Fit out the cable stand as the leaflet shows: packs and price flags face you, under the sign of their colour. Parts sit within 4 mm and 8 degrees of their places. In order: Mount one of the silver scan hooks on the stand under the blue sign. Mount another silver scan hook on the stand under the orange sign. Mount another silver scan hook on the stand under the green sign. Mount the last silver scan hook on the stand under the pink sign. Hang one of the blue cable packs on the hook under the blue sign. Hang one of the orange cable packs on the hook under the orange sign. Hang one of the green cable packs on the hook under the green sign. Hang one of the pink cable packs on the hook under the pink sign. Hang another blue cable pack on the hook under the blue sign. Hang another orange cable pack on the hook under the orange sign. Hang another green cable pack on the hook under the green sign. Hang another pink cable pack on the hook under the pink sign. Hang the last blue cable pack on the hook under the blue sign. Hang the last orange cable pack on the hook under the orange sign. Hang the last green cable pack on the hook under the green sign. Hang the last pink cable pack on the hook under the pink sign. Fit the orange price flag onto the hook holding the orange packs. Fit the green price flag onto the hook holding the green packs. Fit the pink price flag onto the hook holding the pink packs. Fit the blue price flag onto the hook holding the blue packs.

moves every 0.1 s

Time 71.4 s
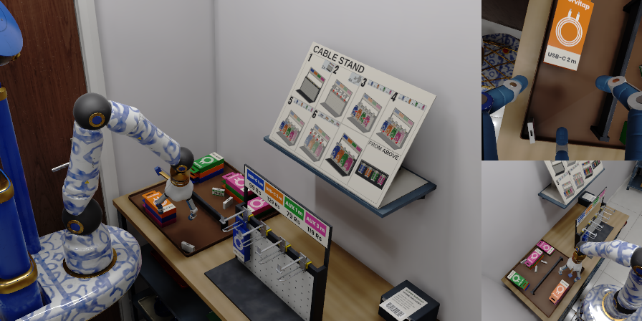C532 R447792643487595528591500542096t500444647i549528647m452528647e405678592

R468496549482484491500
R471501542485487490500
R478507533488491491500
R487507520493495494500
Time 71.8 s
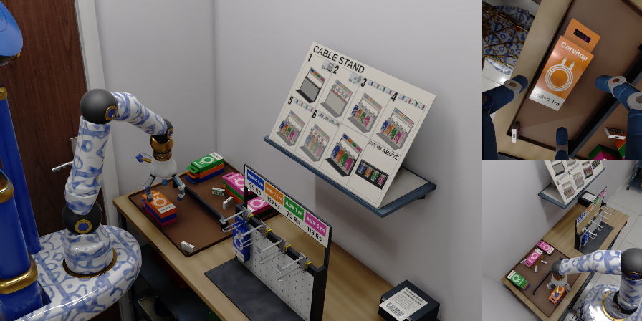C532 R435793660498600503580500560096t500444647i549528647m452528647e409680601

R495504507497498497500
hold
hold
R501512500
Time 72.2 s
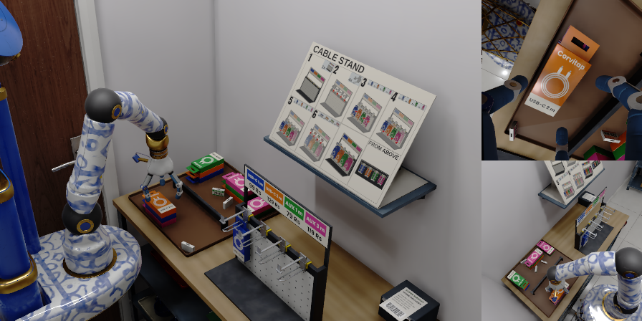C532 R434794662500600500579500561096t500444647i549528647m452528647e410680603

R501523500500501501500t500503500i498499500m502499500
R501525501i497498500m503498500e520508508
R500520500t500507500i492495500m508495500
R500511499t500499500i500500499m500499500
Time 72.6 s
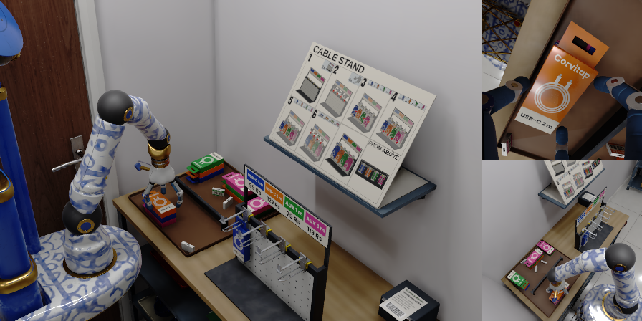C532 R434803662499600500580501561090t500447647i546527647m455526647e418684607

R500504500t500504500i495497500m505497500
R500500500t500499500i502501500m497501500
Rt500501500i497498500m502499500
Rt500505500i496497500m504498500
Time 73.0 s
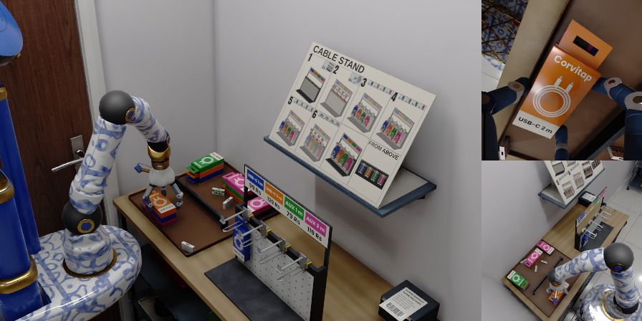C532 R434804662500600500579501561085t500448647i543525647m456525647e418684607

Rt500505500i496497500m504498500
Rt500505500i496498500m504498500
Rt500501500
Rt500506499i492496499m507495499
Rt500510498i488492497m512492497
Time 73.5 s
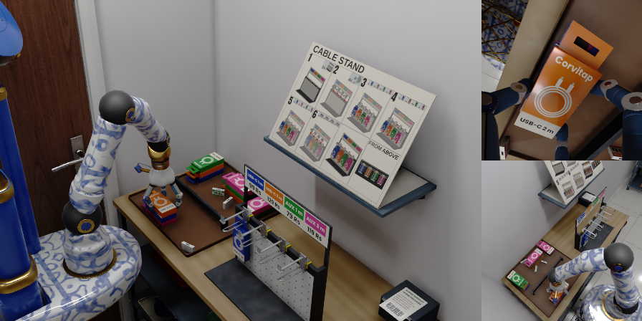C532 R434804662500600500579500561075t500452647i537523646m462523647e418684607

Rt500512498i487491497m514491497
R500498500t500515497i489490497m512491497
R500487500t500517497i493490498m507491498
R500475500t500515498i497490499m503491499
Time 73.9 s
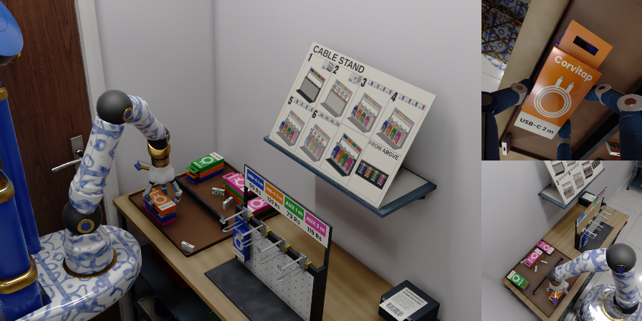C532 R434801662500600500580500561063t500453646i529521645m471521645e416683606

R499471499i499490499m501490499
R499474500i499489499m500489499
R500485500500500500500
hold
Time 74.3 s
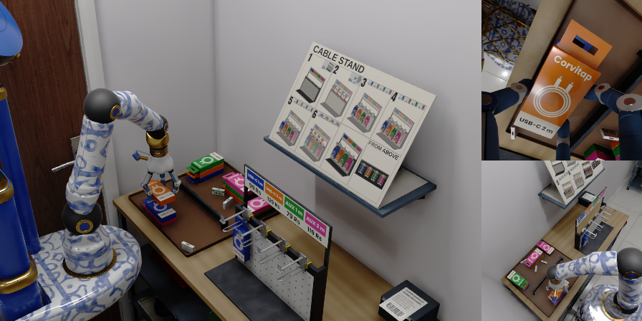C532 R434792662500600500579500561063t500452647i530520645m471520645e409680602

Ri500489499m499490499
hold
R501498498501501501500i501489499m499490499
R508493486505504503500
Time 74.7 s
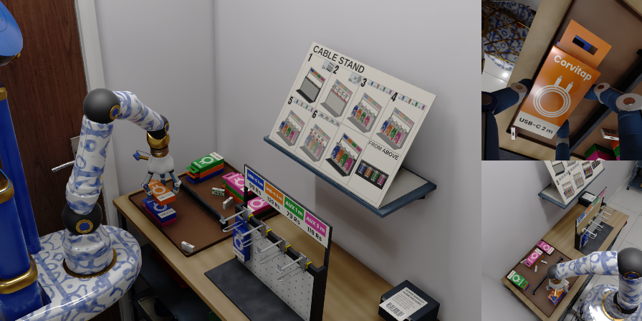C532 R435791661499600502580500560063t500452647i530519646m470519645e409680602

R516489472508507507500
R523490458512511509500
R528494450514514509500
R528496446515515508500
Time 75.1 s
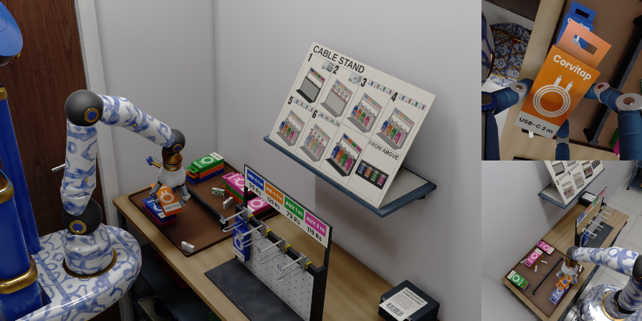C532 R445788643489597522590501544064t500452647i530519646m470519646e400677593

R527498445516516507500
R524499444518517505500
R522501443518517503500
R520502443519518501500
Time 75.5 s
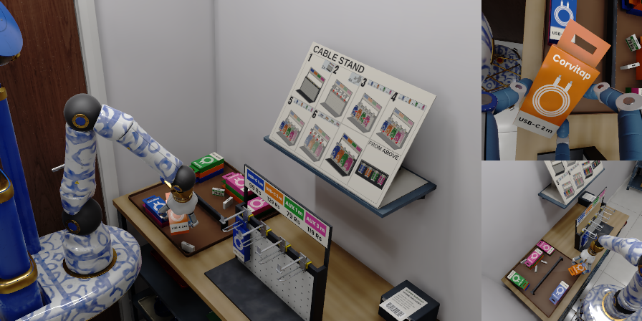C532 R456787620492586551598498518064t500451647i530519646m470519646e401677588

R519502443520518499500
R517503442520519497500
R516504443520520495500e521511459
R516504446520521494500
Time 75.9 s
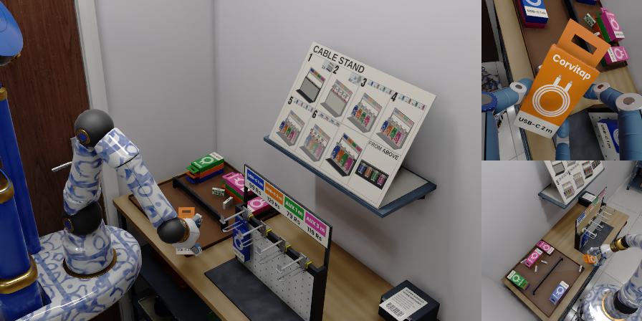C532 R464788595516565575599492486064t500451647i530519646m470519646e410680573

R516504448520521493500
R517506452520521492500
R520506455520521491500
R524506460520522490500
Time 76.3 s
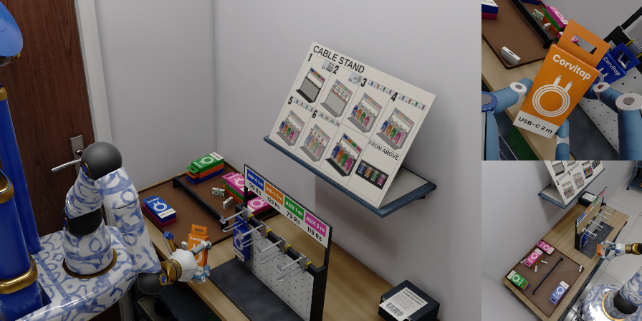C532 R474789575547536580588490453064t500451647i530519646m470519646e418691551

R528506465520522490500
R535506471520521490500
R540506479519521490500
R539505489516517492500e510533473
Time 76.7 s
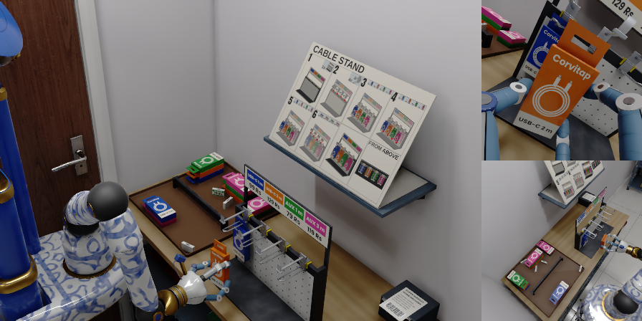C532 R490791562574506567567497426064t500451647i530519646m470519646e423707533

R533503498512513494500
R520501502
R507500503
R501499503500501500500
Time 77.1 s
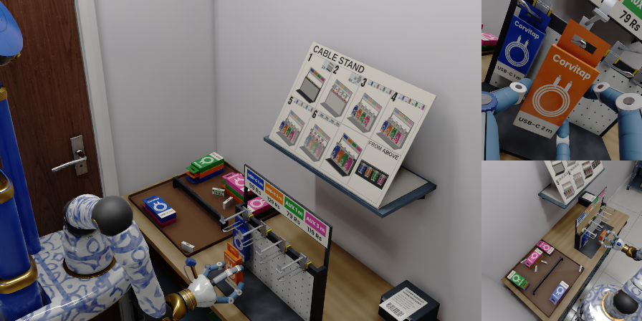C532 R497791562579498561561500421064t500451647i530519646m470519646e426714528

R500499502
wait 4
R500499501
hold
R500500501
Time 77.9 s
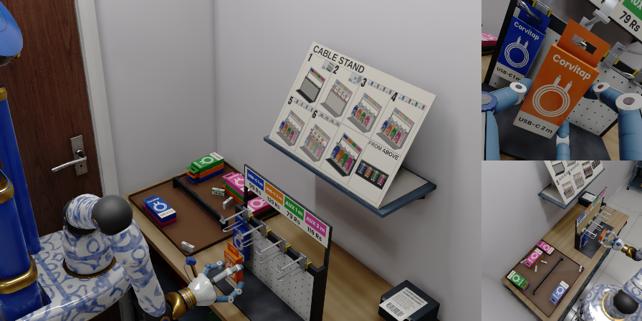C532 R498791562580498560560500420064t500451647i530519646m470519646e426713529

hold
hold
R505498502501500500500
R510497504502501501500
R511498505
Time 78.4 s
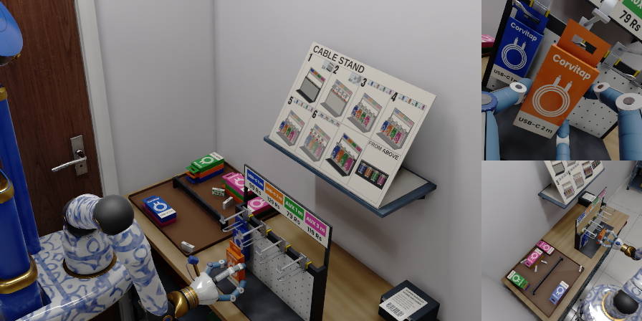C532 R500791563580498560560502420064t500451647i530519646m470519646e427713529

R508500505
R507500506
R508500507
R512500509
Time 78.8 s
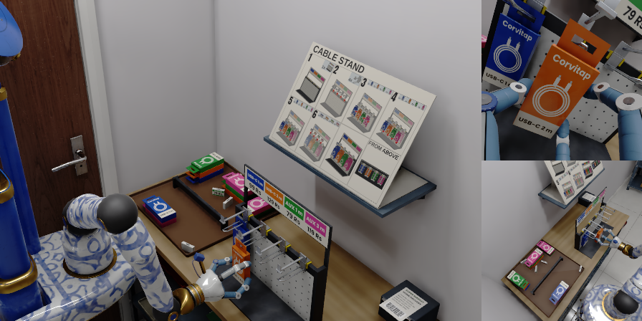C532 R503791566580498560560502420064t500451647i530519646m470519646e429714530

R516501511
R518501513
R517500513
R517499514
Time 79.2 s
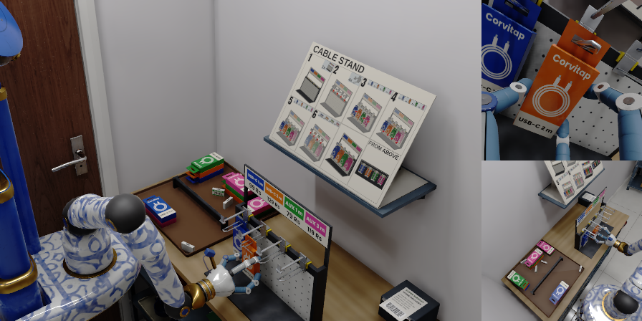C532 R511791571580498560560502420064t500451647i530519646m470519646e433715533

R517499512
R512500509
R505501505
hold
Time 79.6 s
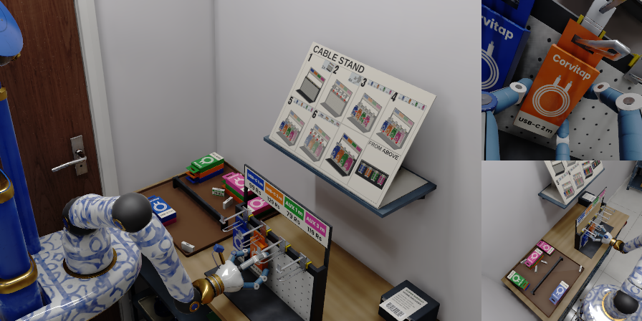C532 R516791575580498560560502420064t500451647i530519646m470519646e436716534

hold
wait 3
R500500499
hold
R500500499
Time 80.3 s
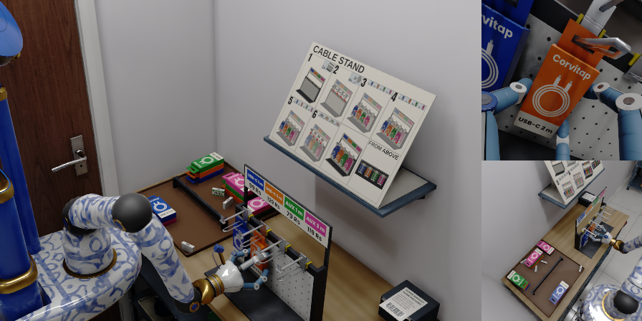C532 R516791575580498560560502420064t500451647i530519646m470519646e436716534

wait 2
Rt500513498i501493499m499493499
R500500500500499499500t500504500i500498500m500498500
Rt500499500i501500500m499500500
R500500500500500500500t500499500i501501500m499501500
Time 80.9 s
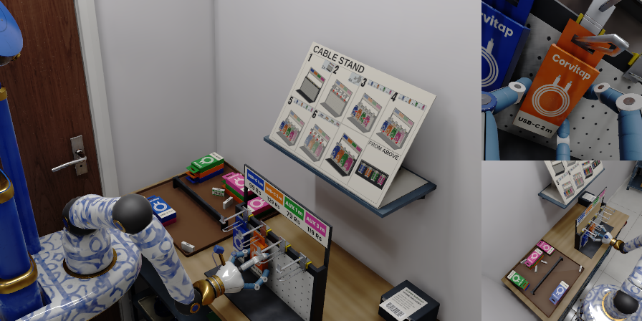C532 R516792575580498560560502420066t500449647i530520646m470520646e436717534

Rt500499500i503501500m498501500
Rt500499500i503501500m497501500
Rt500495500i508503500m492503500
Rt500494500i513506501m488505501
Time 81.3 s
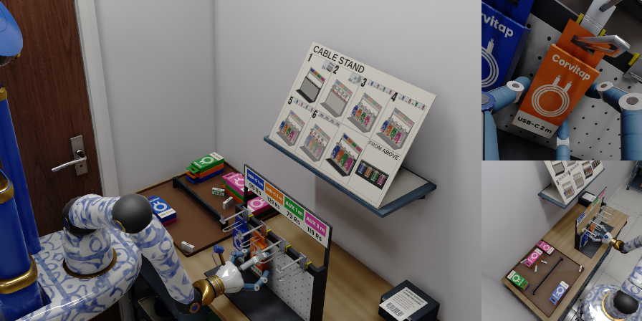C532 R516792575580498560560502420075t500446647i535522646m465522646e436717534

Rt500496500i511505501
Rt500500499
R493500494t500503500m497501500
R480500485t500502500i503501500m496501500
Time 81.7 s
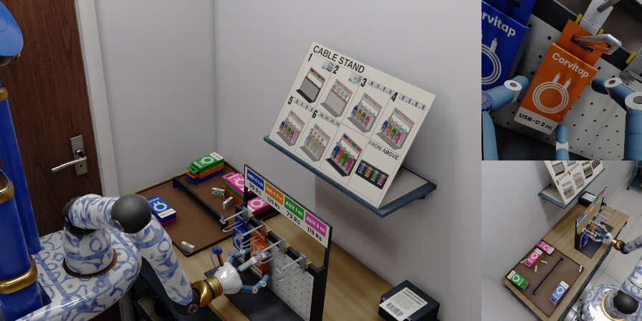C532 R513792573580498560560502420088t500445647i544526647m457526647e436716534

R466501483498498500500t500499500i505502500m495502500
R456505487495496499500m495502500
R455509505491491498500t500499500e486494494
R460513528486486498500
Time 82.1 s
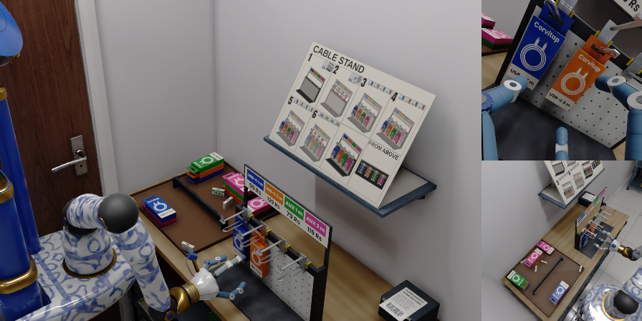C532 R495794572574503567567493426095t500444647i548528647m452528647e429714531

R466514543482483497500
R468512550482482496500
R471508552482480495500
R474504554482478495500
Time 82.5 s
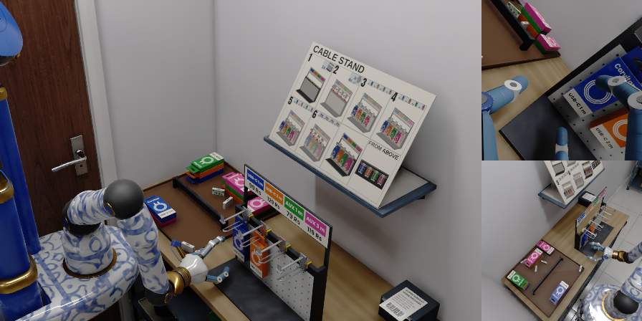C532 R481799594555519581582470451096t500444647i549528647m452528647e431708537

R477500557483477494500
R480497559483476494500
R483494560484475493500
R486492560484474492500
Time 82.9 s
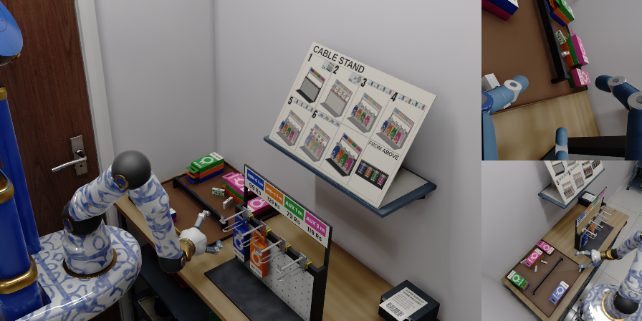C532 R472798620527536590588454492096t500444647i549528647m452528647e434698554

R488491560485474491500
R490490561486474490500
R493490562486473489500e496486540
R495490562486473488500
